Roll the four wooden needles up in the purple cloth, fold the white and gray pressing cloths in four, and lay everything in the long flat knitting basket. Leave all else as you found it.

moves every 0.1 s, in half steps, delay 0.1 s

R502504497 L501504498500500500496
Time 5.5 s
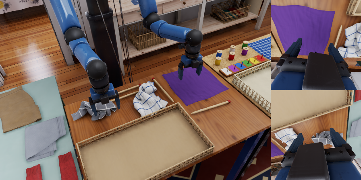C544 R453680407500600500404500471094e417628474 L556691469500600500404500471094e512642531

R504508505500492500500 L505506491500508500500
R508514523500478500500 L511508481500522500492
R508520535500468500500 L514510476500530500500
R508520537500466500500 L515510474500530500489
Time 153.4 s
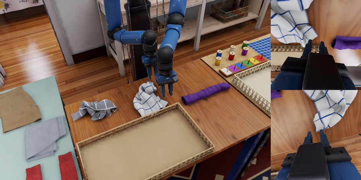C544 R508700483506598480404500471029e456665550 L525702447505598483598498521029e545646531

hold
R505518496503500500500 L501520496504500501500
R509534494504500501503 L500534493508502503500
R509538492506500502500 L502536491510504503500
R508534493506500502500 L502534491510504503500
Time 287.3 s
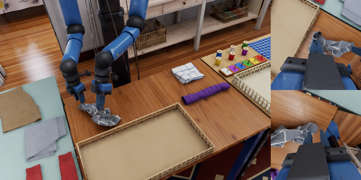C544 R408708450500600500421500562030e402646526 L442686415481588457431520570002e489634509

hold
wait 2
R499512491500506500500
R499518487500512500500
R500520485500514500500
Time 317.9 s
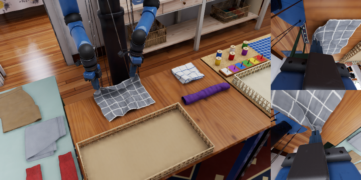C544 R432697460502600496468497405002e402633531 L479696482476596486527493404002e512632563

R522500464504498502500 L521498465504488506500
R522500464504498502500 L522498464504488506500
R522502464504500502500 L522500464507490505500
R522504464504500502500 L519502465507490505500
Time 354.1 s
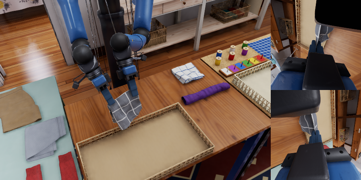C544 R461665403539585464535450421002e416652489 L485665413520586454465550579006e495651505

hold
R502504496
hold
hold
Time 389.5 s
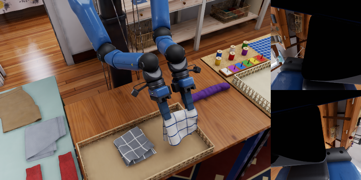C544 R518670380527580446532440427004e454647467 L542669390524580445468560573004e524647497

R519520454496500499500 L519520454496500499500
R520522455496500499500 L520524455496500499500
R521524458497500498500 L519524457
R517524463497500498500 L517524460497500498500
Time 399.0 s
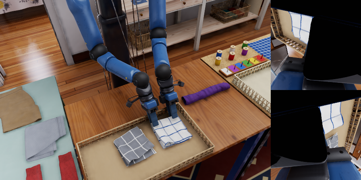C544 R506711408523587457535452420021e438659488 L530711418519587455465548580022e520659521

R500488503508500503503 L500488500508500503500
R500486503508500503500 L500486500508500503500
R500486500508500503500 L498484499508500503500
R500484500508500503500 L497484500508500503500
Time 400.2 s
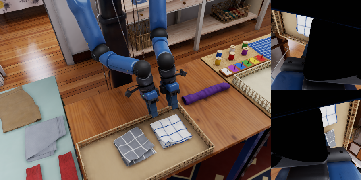C544 R505691411517594469537465414024e443657482 L528691421514593467463535586028e521657515

R498462503502500501500 L499460504503500500500
R500484500 L500484500
L501500496502500501500
hold
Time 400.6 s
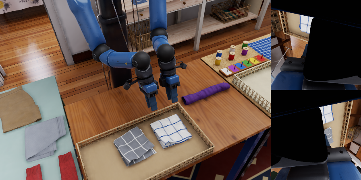C544 R504686412517594470537466414029e443657482 L528686422514594468463535586028e521656514

hold
hold
hold
R519496511502500501505 L525496513502500501507
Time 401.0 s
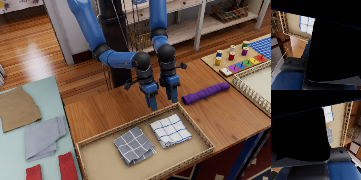C544 R504686412517594470537466414029e443657482 L528686422513594469462534586028e521656514

R537490524503500502510 L552490530502500501512
R546488529503500502500 L562490537504500501500
R548490530502502504515 L563490539504500501517
R549490531502502504500 L562490537503500502500
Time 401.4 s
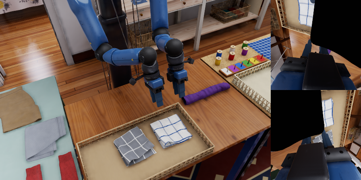C544 R513683418514595471538468413044e449655481 L541682430512595471462532587044e524658518

R551492532503500502505 L562492537504500501505
R554492534503500502500 L565492537504500501500
R556494536505500504505 L565494537504500501505
R559494535503500502500 L568496539504500501500
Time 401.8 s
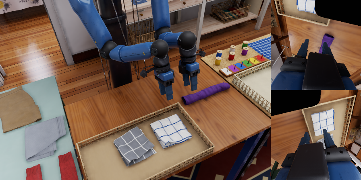C544 R526680427512596474538471412054e456652481 L556680440511596473462529588054e528659521

R560496536503500502506 L568496539504500501506
R561498539505500504500 L568498542504500501500
R562498540506500502506 L568498542504500501506
R567498541506500502500 L568500542506500502500
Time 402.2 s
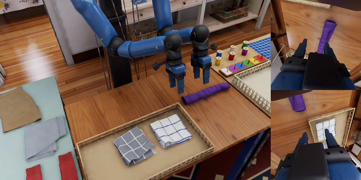C544 R537679435510597476538474411066e466648482 L569678449510597476462526589066e532659524

R571498542506500502506 L571500542506500502506
R574500544504500501500 L573500543506500502500
R578502546504500501505 L574500544506498502505
R579502548506500502500 L575502547506500502500
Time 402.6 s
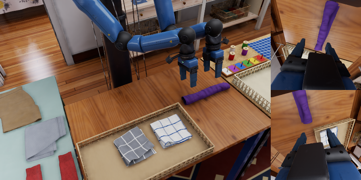C544 R553678446508598480538478410077e477640483 L585678459508598480461522590077e538658524

R576500545506500502500 L570502543506500502500
R547502527 L543502526
R517502507
L500504497
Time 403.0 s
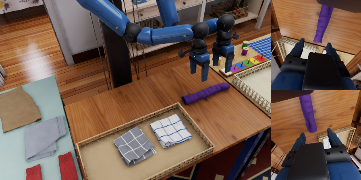C544 R564678453507598482539481410077e485633484 L595678466507598482461519590077e542657525

R499502494
hold
L502504497
R507504497
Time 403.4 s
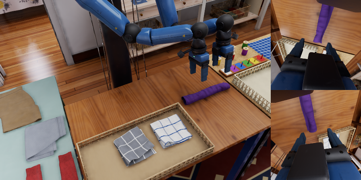C544 R563677452508598482539481410077e485633484 L594677466508598482461519590077e542657525

L505504496
hold
R502504497
L500502497
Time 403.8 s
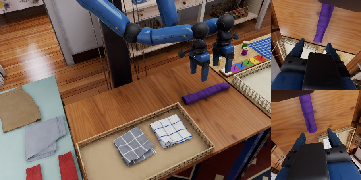C544 R563677452508598482539481410077e485633484 L595678466507598482461519590077e542657525

hold
R504508498 L501508498
R504520498e493526513 L502520497e493520513
R502536497e493544513 L502534497e495538511
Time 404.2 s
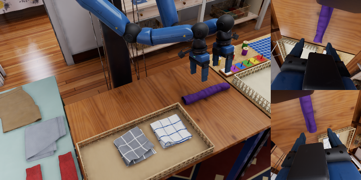C544 R564679452508598482539481410077e485634484 L595679466508598482461519590077e542658525

R502548497e492554511 L501548498e493548513
R505556496e492554511 L502556497e489548515
R504554498e492552511 L502552497e489546515
R502544497e492550511 L501544498e492544511
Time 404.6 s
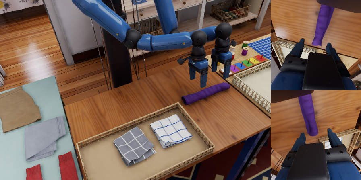C544 R564690452507598482539481410077e485643484 L595690466507598483461519590077e542668525

R502540497e493550510 L501540498e492544511
R502540497e495550511 L501540498e493544510
R504542498e495550511 L501542496e493544510
R504538498e495550511 L501538496e494544508
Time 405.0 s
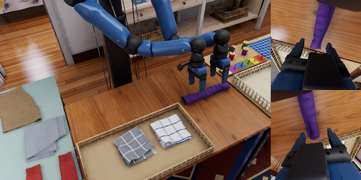C544 R564698452508598482539481410077e485652484 L595698466508598482461519590077e542677525

R504526498e495546511 L502526497e497538508
hold
hold
R501504498
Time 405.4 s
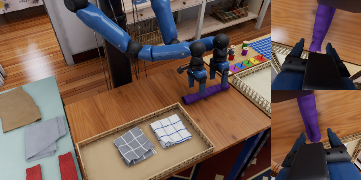C544 R564701452508598482539481410077e485656484 L595701466508598482461519590077e542681525

hold
hold
R501526498508502503500 L501526496508504503500
R500546503515504506500 L499548494515506506500
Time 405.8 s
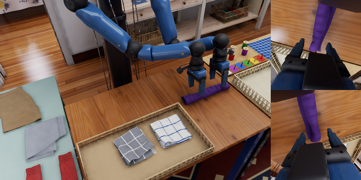C544 R563703452507599484538483409077e485656484 L595703466506599485462517591077e543681524

R500548503517506507500 L499550494517506507500
R502542501517506507500 L501542496515506506500
R503536500512504504500 L501534498512504504500
R504532498506502502500 L501530498506502502500
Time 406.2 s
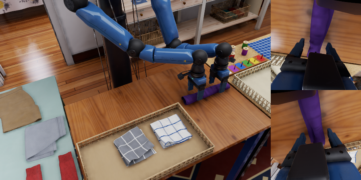C544 R563712453501600496535496406077e488652481 L595712465501600496465504594077e544679521

R504528498504500501500 L501526498504500501500
R504524498504500501500 L501524498504500501500
R505522496504500501500 L501520496503500502500
R508516496504500501500 L501516496503500502500
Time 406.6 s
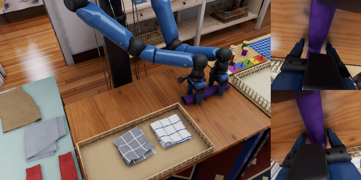C544 R563716454501600499535499406077e489650479 L595716465500600499465501594077e544679521

R508510496
hold
R505506496
hold
hold
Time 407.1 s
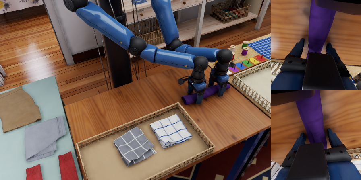C544 R563717453500600500535500406077e490648479 L595717465500600500465500594077e544679521

hold
R505506496 L501506498
hold
hold
R505506496500498500493 L501506498500500500494
R506506495
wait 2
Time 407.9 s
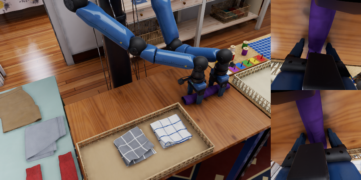C544 R563717453500600500536500407078e490648479 L595717465500600500465500594077e544679521

hold
hold
R505506496502500501493 L501506496500500500493
hold
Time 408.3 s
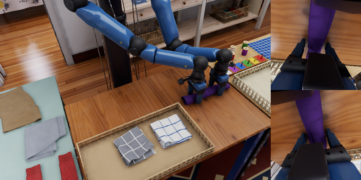C544 R563717453500600500536500407063e490648479 L594717466500600500465500594064e544679521

R508506496500500500493 L502506494500500500493
R509506494
R507506493500500500492 L504506495500500500493
R507506493 L505506494
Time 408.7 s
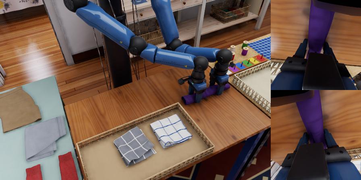C544 R563717453500600500535500406048e491648479 L594717465500600500465500594050e544679521

R507506493
hold
hold
R508506496500500500493 L502506497500500500493
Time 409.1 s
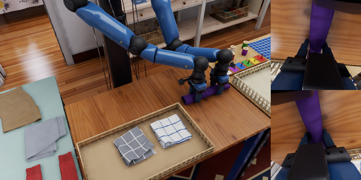C544 R563717453500600500535500406048e491647478 L595717465500600500465500594050e545679520

hold
hold
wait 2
L502506497
hold
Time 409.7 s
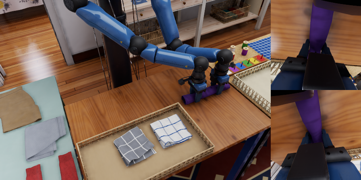C544 R563717453500600500535500406041e491647478 L595717465500600500465500594043e545679520

hold
R506506495 L502506497500500500497
L502506497500500500509
hold
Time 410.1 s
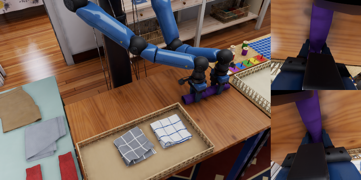C544 R563717453500600500535500406041e491647478 L595717465500600500465500594043e545679520

hold
hold
hold
hold
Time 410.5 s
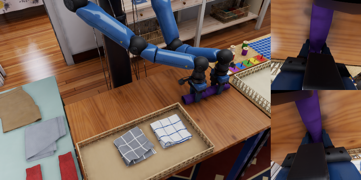C544 R563717453500600500535500406041e491647478 L595717465500600500465500594042e545679520

R505506496500500500493 L502506497500500500492
R506506495
hold
hold
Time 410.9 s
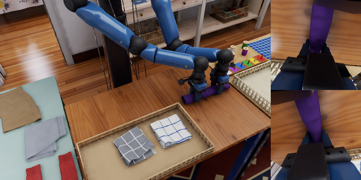C544 R563717452500600500535500406035e491647478 L595717465500600500465500594040e545679520

hold
L501506496
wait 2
R507506497502500501492 L502506497500500500492
hold
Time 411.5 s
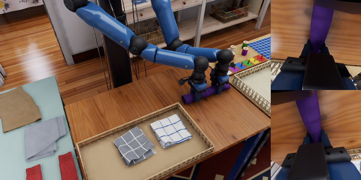C544 R563717452500600500535500406034e491647478 L595717465500600500465500594029e545679520

R506506495500500500493
hold
hold
R508508496500500500490 L502506497500500500490
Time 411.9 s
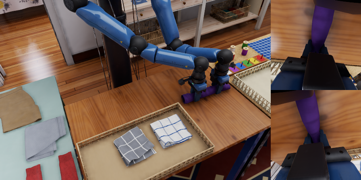C544 R563717452500600500535500406028e491647478 L595717465500600500465500594029e545679520

hold
hold
hold
hold
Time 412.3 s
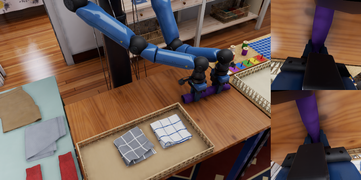C544 R563717452500600500535500406026e491646478 L595717464500600500465501594027e545679520

R505508496
R505508496500500500490
R505508496502500501490
hold
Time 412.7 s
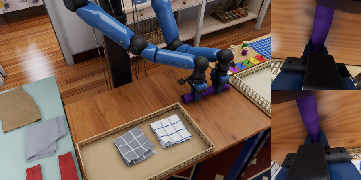C544 R563717452500600500536500407026e491647478 L595717464500600500465500594027e545679520

L500510497
hold
hold
hold
hold
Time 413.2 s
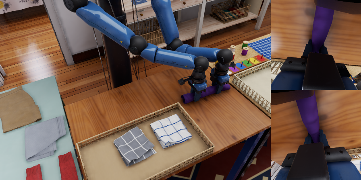C544 R563717452500600500536500407026e491647478 L595717464500600500465501594027e545679520

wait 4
R507506497500500500500 L501508498
R507504497 L501504498
R505500496498500499500 L501500498500500500500
R505496496 L501498498498500499500
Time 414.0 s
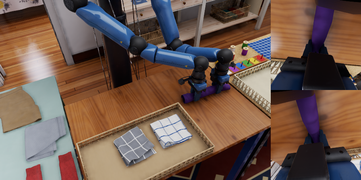C544 R563716453501600500536499407026e490648479 L595716464500600499465501594027e545679520

R505494496 L501494498
R505492496497500500500 L500492497497500500500
R505490496496502499500 L501490496496500499500
R505488496494500498500 L501488496494502498500
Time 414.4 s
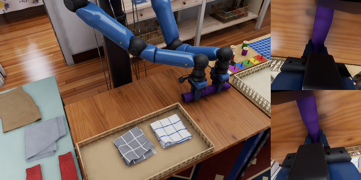C544 R563714453501600498535497406025e489650479 L595714464501600497465503594027e544679521

R504484495494500498500 L501484496494502498500
R504482495492500497500 L501482496494500498500
R504482495492500497500 L501482496494500498500
R504482495494500498500 L501482496494500498500
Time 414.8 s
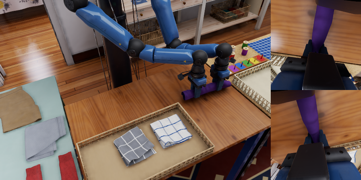C544 R563708452503600491535491407025e487653481 L595708464503600491465509593027e544679522

R504490495 L500488497497500498500
hold
hold
hold
R503486492495500496500 L500486493494502498500
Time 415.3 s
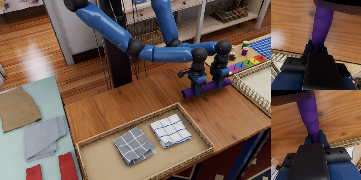C544 R563707452503600491535490407025e487653482 L595707464504599490465510593027e544680522

R501468488489500495500 L499468487488502496500
R499464484486500495500 L496464485488500496500
R497466480486500495500 L496466482488500496500
R495474479488500496500 L494474478488500496500
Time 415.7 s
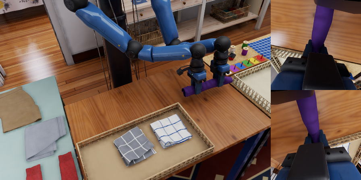C544 R562700450507598483535481408025e485656483 L594700462507598483466519592027e543680522

R493482475488502496500 L490482476488500496500
R490490473492500497500 L487490473491500496500
R485494469494500498500 L482494470494500498500
R479496465496500499500 L476496465496500499500
